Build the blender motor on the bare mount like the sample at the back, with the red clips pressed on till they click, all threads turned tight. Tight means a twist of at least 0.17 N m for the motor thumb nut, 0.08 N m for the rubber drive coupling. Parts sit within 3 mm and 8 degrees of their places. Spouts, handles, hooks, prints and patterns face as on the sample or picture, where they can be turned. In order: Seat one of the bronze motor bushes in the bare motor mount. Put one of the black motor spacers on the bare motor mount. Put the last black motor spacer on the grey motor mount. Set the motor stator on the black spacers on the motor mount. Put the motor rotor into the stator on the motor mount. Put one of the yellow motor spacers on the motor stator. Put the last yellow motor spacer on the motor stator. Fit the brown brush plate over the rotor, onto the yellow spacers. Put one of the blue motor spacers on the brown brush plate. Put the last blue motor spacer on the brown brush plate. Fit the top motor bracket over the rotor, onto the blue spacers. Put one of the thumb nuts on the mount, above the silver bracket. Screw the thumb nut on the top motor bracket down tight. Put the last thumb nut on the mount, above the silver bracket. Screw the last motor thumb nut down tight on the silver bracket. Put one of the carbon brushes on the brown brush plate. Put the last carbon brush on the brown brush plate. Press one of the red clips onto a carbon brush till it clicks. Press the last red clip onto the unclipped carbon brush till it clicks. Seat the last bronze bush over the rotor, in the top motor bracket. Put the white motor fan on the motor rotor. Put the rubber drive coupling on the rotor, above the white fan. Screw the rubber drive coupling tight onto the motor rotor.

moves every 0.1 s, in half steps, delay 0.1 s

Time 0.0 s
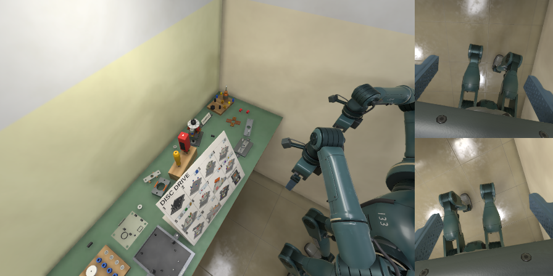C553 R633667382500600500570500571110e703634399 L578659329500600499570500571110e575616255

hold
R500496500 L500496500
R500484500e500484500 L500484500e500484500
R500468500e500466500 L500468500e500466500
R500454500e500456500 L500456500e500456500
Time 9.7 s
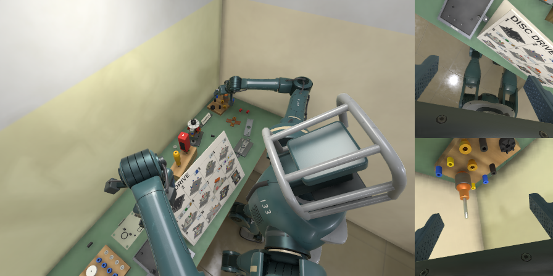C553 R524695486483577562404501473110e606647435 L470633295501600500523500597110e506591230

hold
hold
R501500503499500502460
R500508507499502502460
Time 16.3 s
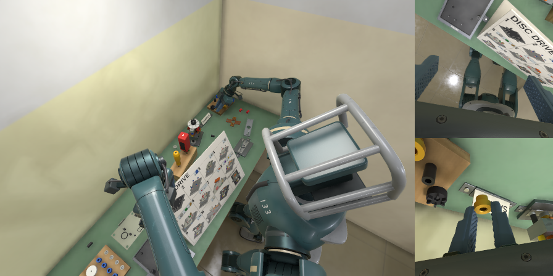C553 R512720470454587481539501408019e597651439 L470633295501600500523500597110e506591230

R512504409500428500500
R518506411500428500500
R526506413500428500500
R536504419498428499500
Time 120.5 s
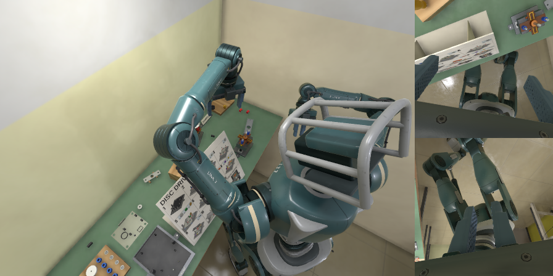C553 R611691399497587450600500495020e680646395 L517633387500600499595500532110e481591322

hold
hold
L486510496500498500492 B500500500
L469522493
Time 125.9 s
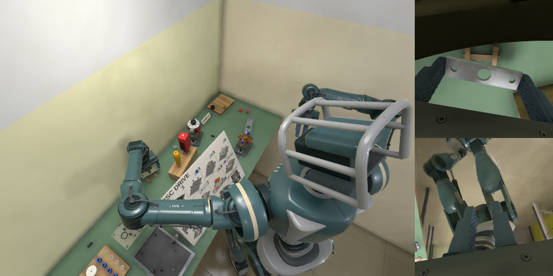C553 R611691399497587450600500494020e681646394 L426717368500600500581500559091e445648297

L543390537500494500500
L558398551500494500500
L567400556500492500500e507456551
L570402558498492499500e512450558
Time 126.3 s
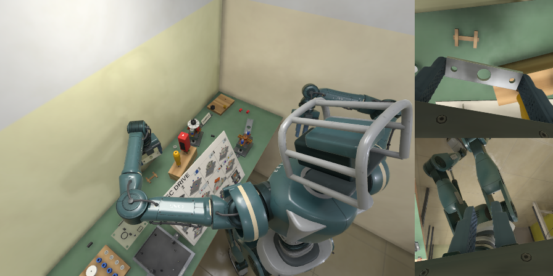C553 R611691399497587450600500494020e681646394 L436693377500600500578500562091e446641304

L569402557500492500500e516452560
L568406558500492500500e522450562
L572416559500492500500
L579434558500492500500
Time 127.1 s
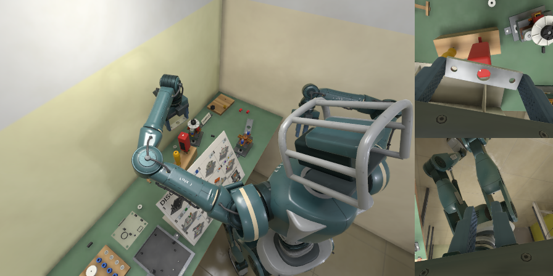C553 R611691399497587450600500494020e681646394 L472668402499600499570501572091e457625331

L617544541502492501500
L620544533500492500500
L621542527501490498500
L623544524501492498500
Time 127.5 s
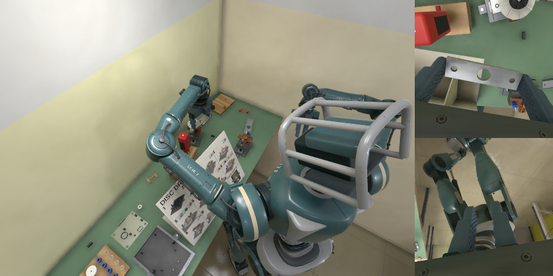C553 R611691399497587450600500494020e681646394 L498678410499600499565501576091e466625345

L623542519501492498500e554498558
L625542513501492498500
L624540506500492500500
L623540500500492500500
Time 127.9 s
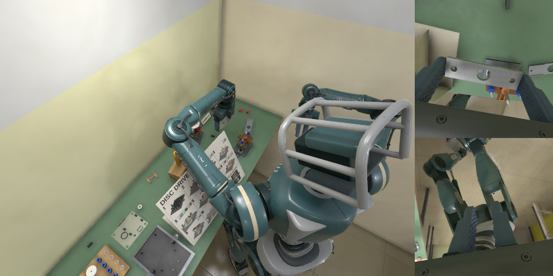C553 R611691399497587450600500494020e681646394 L525687413500600499560501580091e479626358

L613542502501492498500
L595544500501494498500e561510538
L560536501
L530526501500498500500
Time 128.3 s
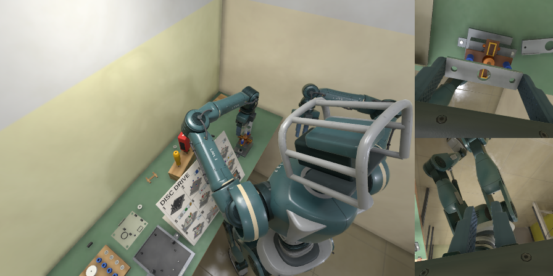C553 R611691399497587450600500494020e681646394 L548696413499600499556501583091e492628366

L509514501
hold
hold
hold
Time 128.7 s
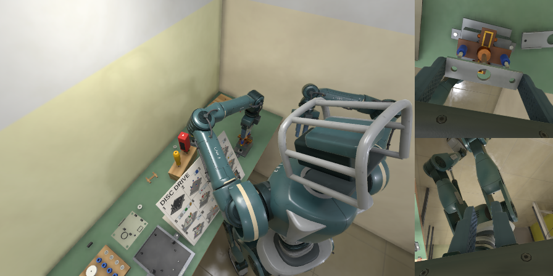C553 R611691399497587450600500494020e681646394 L550699413500600499555501583091e493629367

hold
L497504501
L497514501
L500524500
L500528500
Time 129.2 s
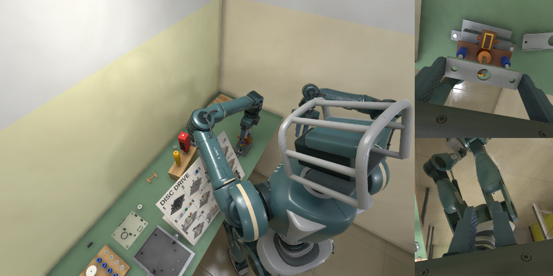C553 R611691399497587450600500494020e681646394 L550702413500600499555501583091e493630367

L500528500
L500522500
L500518500
L500520500
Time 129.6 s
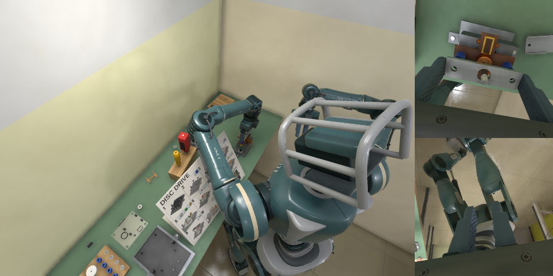C553 R611691399497587450600500494020e681646394 L550707413500600499555501583091e493633368

L500522500
L500516500502500501500
L500508500
L500504500
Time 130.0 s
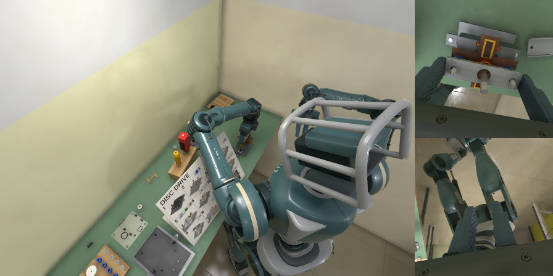C553 R611691399497587450600500494020e681646394 L550710413499600500555500583091e493635369

hold
hold
hold
L500500500500500500510
L500500500500500500507
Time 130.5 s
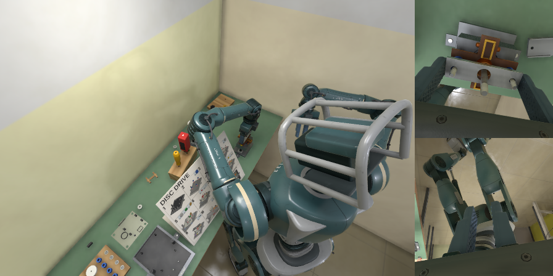C553 R611691399497587450600500494020e681646394 L550711413499600500555501583091e493635369

hold
hold
L500496500
L500490500
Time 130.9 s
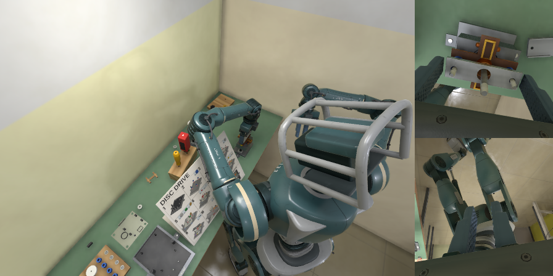C553 R611691399497587450600500494020e681646394 L550711413499600500555501583098e493635369

L500480500
L500470500
L500470500
L500478500
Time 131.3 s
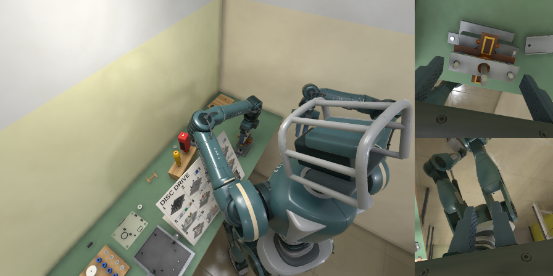C553 R611691399497587450600500494020e681646394 L550705413499600500555500583098e493632368

L500486500
hold
hold
hold
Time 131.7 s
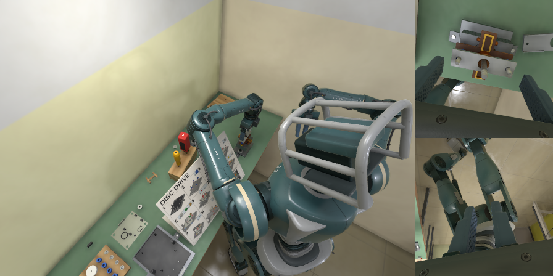C553 R611691399497587450600500494020e681646394 L550703413499600500555501583098e493631367

L498490499500500500460
L494476499500500500460
L477462500500498500460
L452454499500496500460
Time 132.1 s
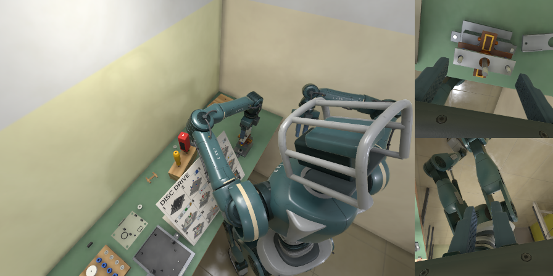C553 R611691399497587450600500494020e681646394 L547699413499600500555501584078e491629366

L419456499500496500460
L395464496500494500461e437480454
L385470497500494500500
L383472498501494503500
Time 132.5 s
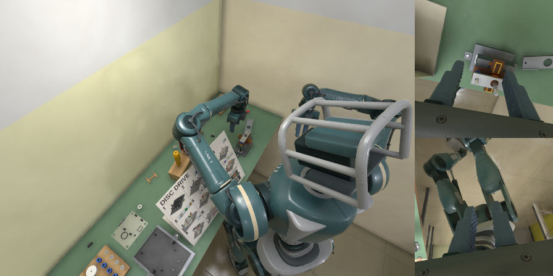C553 R611691399497587450600500494020e681646394 L527690413499600500551500586042e478625357

L380472499501492503500
L379472496501492503500
L381472497501494503500
L383470498499494502500e465498456
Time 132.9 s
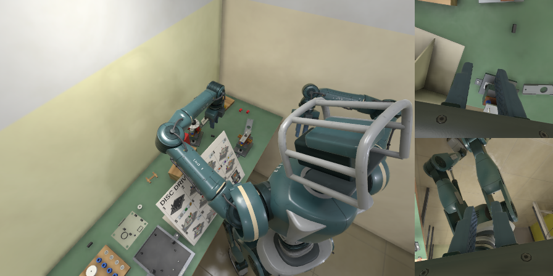C553 R611691399497587450600500494020e681646394 L500684413498600501547500588030e466626346

L383472498499494502500e472496460
L384476496501494503500
L393494497501494503500
L403514499
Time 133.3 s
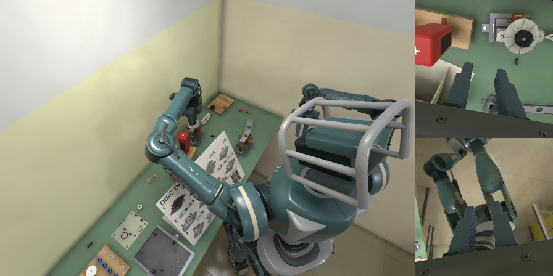C553 R611691399497587450600500494020e681646394 L475679412497600501543500591030e461627338

L417540500500498500500
L427558499
L438568498
L449568500
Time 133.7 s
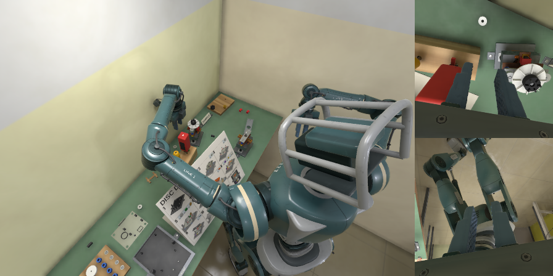C553 R611691399497587450600500494020e681646394 L459691412498600501542500591030e457634337

L467570501
L483572502e497524505
L492574502
L496572502
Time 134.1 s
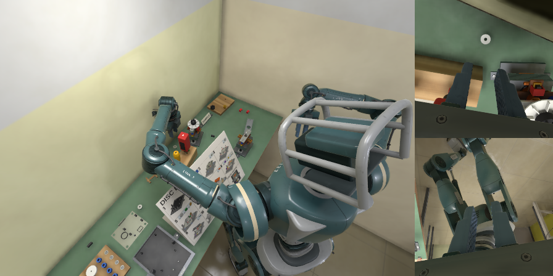C553 R611691399497587450600500494020e681646394 L454707413497600501542500591030e456640338

L496574502
L496574502
L499570502
L499564502
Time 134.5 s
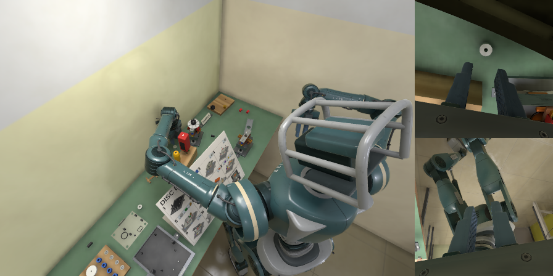C553 R611691399497587450600500494020e681646394 L453723413498600501542500591030e456647340

L499548502
L499530502
L500512500
hold
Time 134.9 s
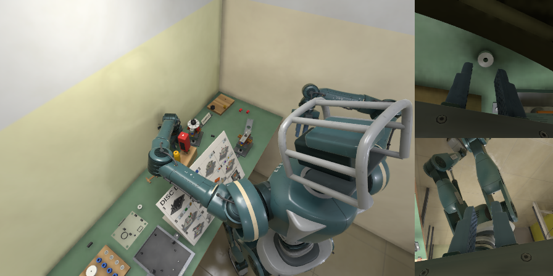C553 R611691399497587450600500494020e681646394 L453730413497600501542500591030e457651341

hold
L500500500
hold
L499504502
L497508501
L496514502
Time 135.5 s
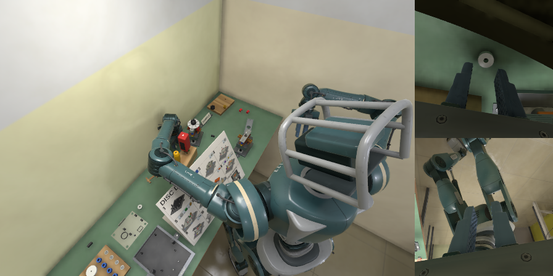C553 R611691399497587450600500494020e681646394 L453731413497600501542500591030e457651341

L496520502
L498524503
L499524502
L500518500
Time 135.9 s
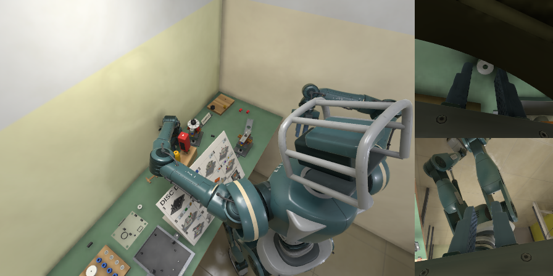C553 R611691399497587450600500494020e681646394 L452735414498600501542500591030e458654343

L500510500
hold
hold
hold
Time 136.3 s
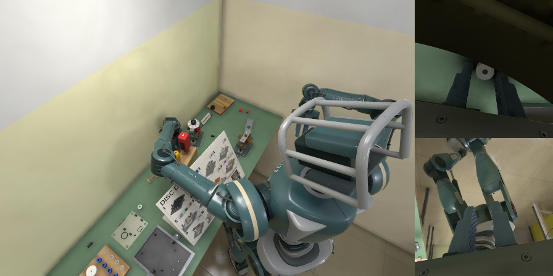C553 R611691399497587450600500494020e681646394 L452737414497600501542500591030e458655343

L500500500499500502471
hold
L500500500500500500500
hold
L500494500
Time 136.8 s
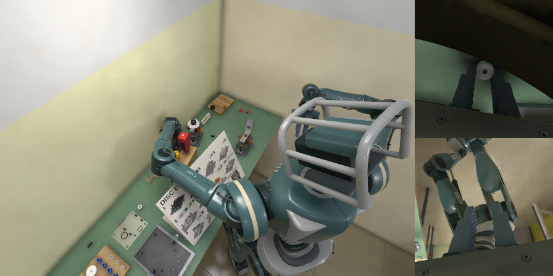C553 R611691399497587450600500494020e681646394 L452737414497600501542500591020e458655343

L501486498
L504468498
L504446498e494466490
L504426498
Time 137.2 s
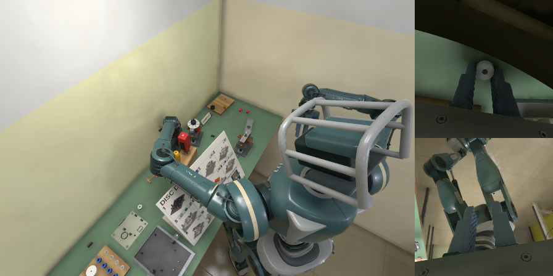C553 R611691399497587450600500494020e681646394 L453732413497600501542500591020e457651342

L506412497
L505406496
L504402498
L506402497500498500500
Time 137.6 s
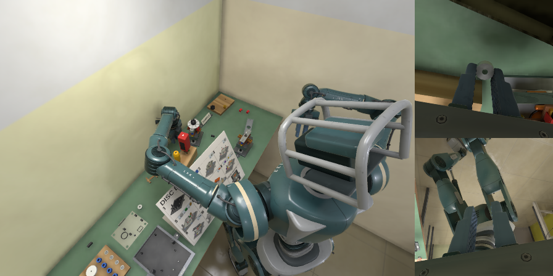C553 R611691399497587450600500494020e681646394 L454713413497600501542500591020e456642338

L513404498500494500500
L527408497498486499500e509456496
L546412497498476499500e513452501
L560418496500466500500
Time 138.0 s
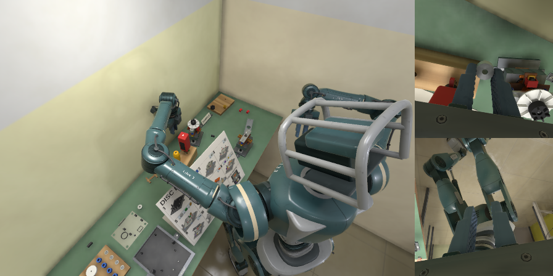C553 R611691399497587450600500494020e681646394 L458692412497600501534500594020e457632336

L569426497500458500500
L572444496500448500500
L569470497500440500500
L565490496500434500500
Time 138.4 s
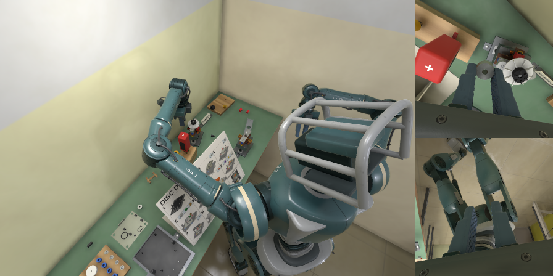C553 R611691399497587450600500494020e681646394 L473678411496600500500500600020e461625338

L560504496498430499500e516482512
L559510495501428498500e516482512
L559512495501428498500e514486511
L559512495500428500500e516488512
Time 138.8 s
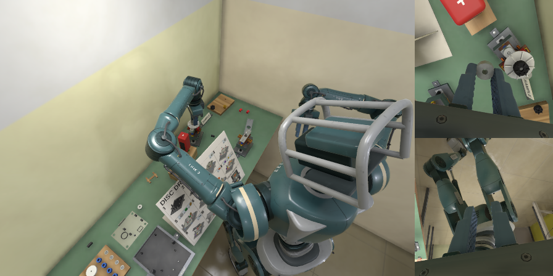C553 R611691399497587450600500494020e681646394 L486679410497600498450500587020e464621340

L560512496500426500500e520486517
L560512496500426500500e521484515
L560512496501428498500
L559510498501428498500
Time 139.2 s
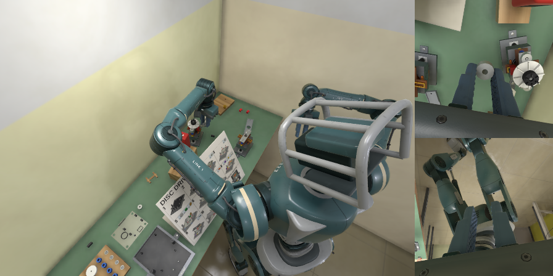C553 R611691399497587450600500494020e681646394 L499681409498600496412500548020e469618344

L559510495500426500500
L559512495500426500500
L560512496500428500500e532478517
L560510496500428500500
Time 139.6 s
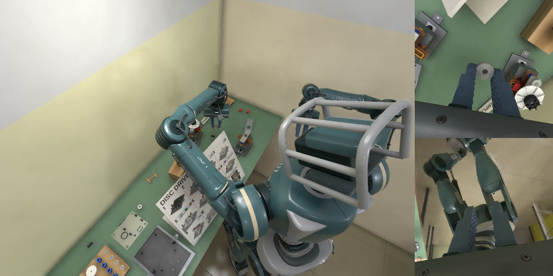C553 R611691399497587450600500494020e681645394 L512684408500600496400500495020e475615347

L560510496500426500500
L559512498500426500500
L558512497500428500500
L560510496501428498500
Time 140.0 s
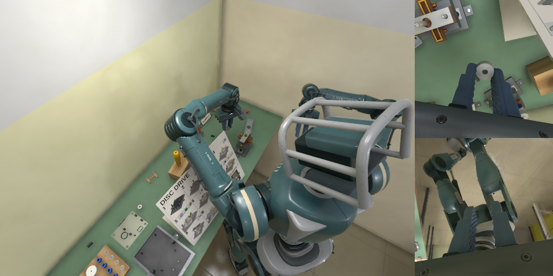C553 R611691399497587450600500494020e681645394 L526686407501600496418499443020e483610351

L560510496501426498500e548474510
L558512497500426500500
L558512497500428500500
L552518498500436500500
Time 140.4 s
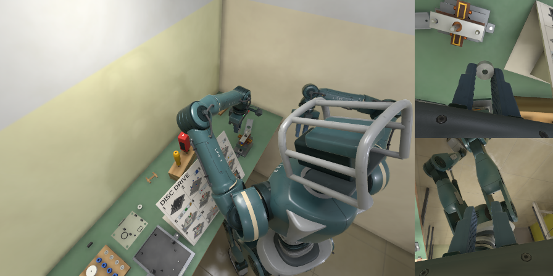C553 R611691399497587450600500494020e681646394 L540689406503600498466499406020e494605353

L540528498500450500500
L526540499500468500500
L513550498500484500500
L504548500
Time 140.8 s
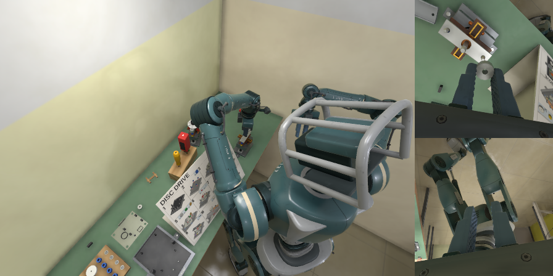C553 R611691399497587450600500494020e681646394 L546696405503600499491499400020e501606357

L500536500
L500520500
L500508500
hold
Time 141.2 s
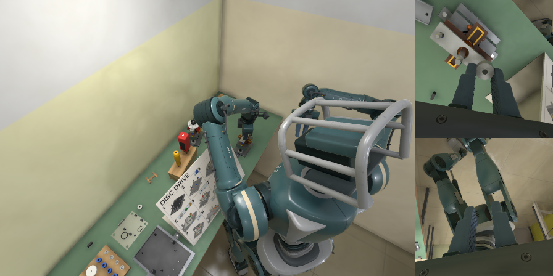C553 R611691399497587450600500494020e681646394 L547703405503600499492499400020e502608359

hold
hold
L496500500
L491500499e484506500
L487502502e477512500
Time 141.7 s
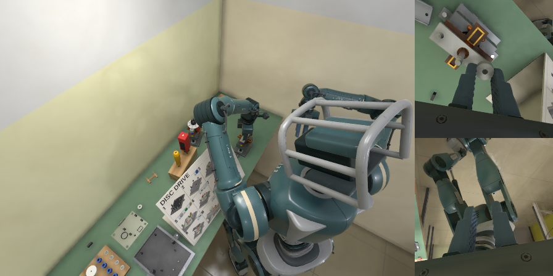C553 R611691399497587450600500494020e681646394 L546703405503600499492499400020e500609359

L486504501e479512499
L488506500
L496508500
L498510499
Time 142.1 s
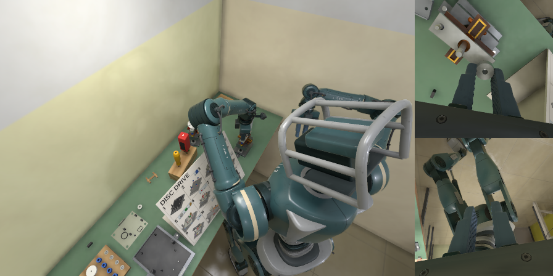C553 R611691399497587450600500494020e681646394 L543704406503600499492499400020e498611359

L500510500
L500512500
L500514500
L500510500
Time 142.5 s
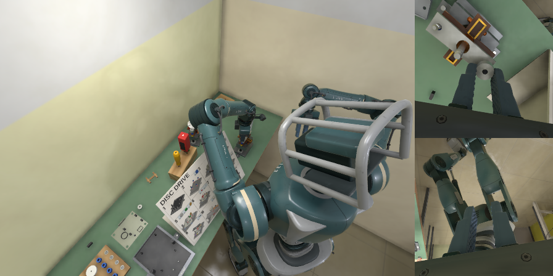C553 R611691399497587450600500494020e681646394 L543706406503600499492499400020e498612360

L500506500
L498502499500500500500
hold
hold
L498502499500500500510
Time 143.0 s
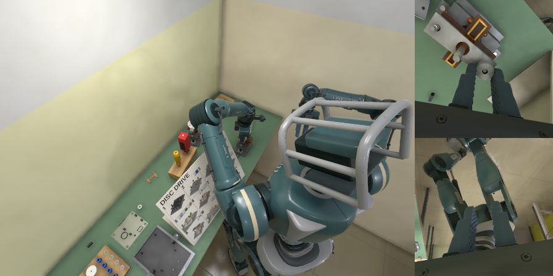C553 R611691399497587450600500494020e681646394 L543707406503600499492500400020e498612360

L498502499500500500508
hold
L502500501
hold
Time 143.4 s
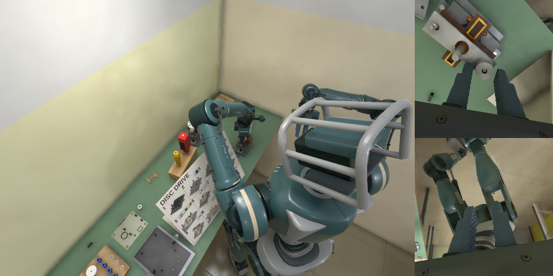C553 R611691399497587450600500494020e681646394 L543708406503600499492499400028e498612360

L503498499
L503496499501500503500
L505498499500500504500
L507500500500500504500
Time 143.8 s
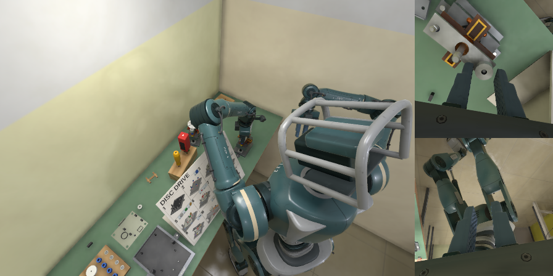C553 R611691399497587450600500494020e681646394 L544707405502600499492499400028e499611360

L504502500501500503500
L502502501
hold
hold
L500500500500500500472
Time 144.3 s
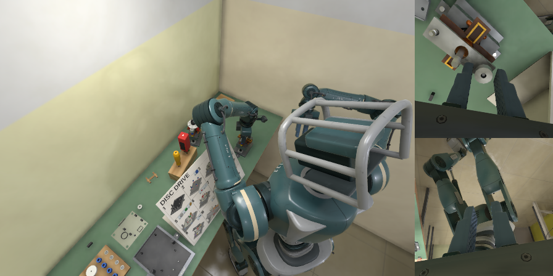C553 R611691399497587450600500494020e681646394 L545708406500600500492500400028e501611361

hold
hold
hold
L500500500499524502500
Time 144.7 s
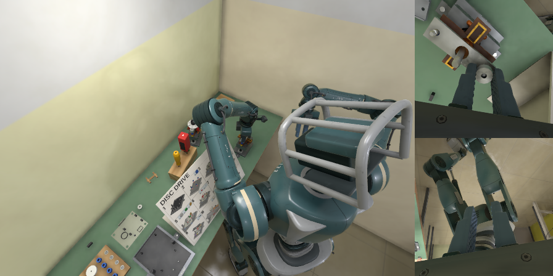C553 R611691399497587450600500494020e681646394 L545708406500600500492500400020e501611361

L500500500499566502500
L501500498500596500500
L501500498500606500500
L499500497500608500500
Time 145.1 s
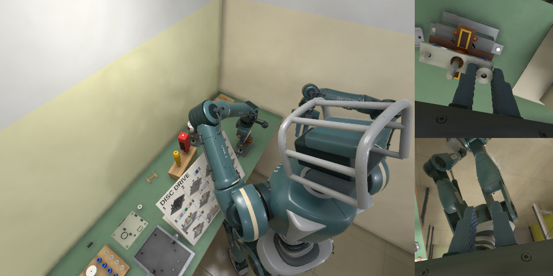C553 R611691399497587450600500494020e681646394 L545708406500600500435499424020e496616362

L499500497500608500500
L499500497500608500500
L499500497498606499500
L499500497499608502500e486520504
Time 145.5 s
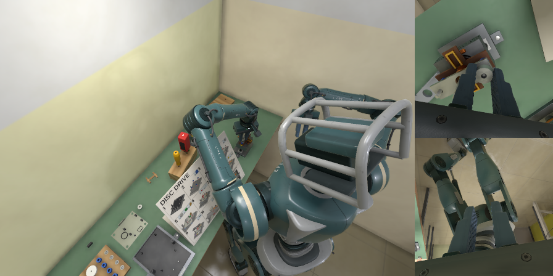C553 R611691399497587450600500494020e681646394 L545708406500600500400500495020e491622363

L498500499499608502500
L498500499500608500500
L498500499500608500500
L498500499500608500500
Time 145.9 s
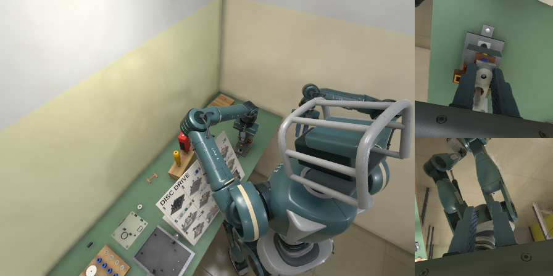C553 R611691399497587450600500494020e681646394 L545708406500600500428500569020e488627363

L498500499499606502500e494516503
L498500499499606502500
L498500499500608500500
L499500497500608500500
